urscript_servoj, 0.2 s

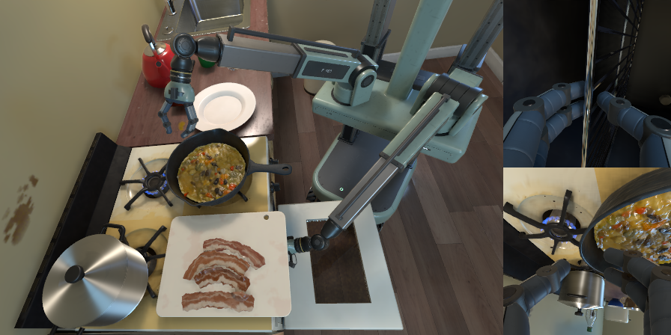R joints 35 118 249 27 -87 -144, 693 -481 1050, 64 11 -76, -36 92 -17, 34, tips 0 -26 146, 12 25 147, -12 25 147. L joints -15 61 271 87 -36 75, 763 -170 493, 52 -74 -42, 24 -34 91, 8, tips 0 19 145, 12 -7 147, -12 -6 147. Torso joints 415. Camera 935 82 1623, -36 -41 -84, -57 81 -15
servoj([0.6038, 2.0549, 0.249, 0.4682, -1.5128, -2.5065]) # right
rq_move(185) # right
set_thumb([0.000, -0.026, 0.146]) # right
set_index([0.012, 0.025, 0.147]) # right
set_middle([-0.012, 0.025, 0.147]) # right
servoj([-0.2641, 1.0722, 0.271, 1.5161, -0.6233, 1.3077]) # left
rq_move(239) # left
set_thumb([0.000, 0.019, 0.145]) # left
set_index([0.012, -0.007, 0.147]) # left
set_middle([-0.012, -0.006, 0.147]) # left
set_torso([0.415])

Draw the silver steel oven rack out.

rq_move(186) # right
servoj([-0.2651, 1.0712, 0.271, 1.5116, -0.6219, 1.3112]) # left
rq_move(255) # left
set_thumb([0.000, -0.001, 0.137]) # left
set_index([0.012, 0.006, 0.140]) # left
set_middle([-0.012, 0.006, 0.140]) # left
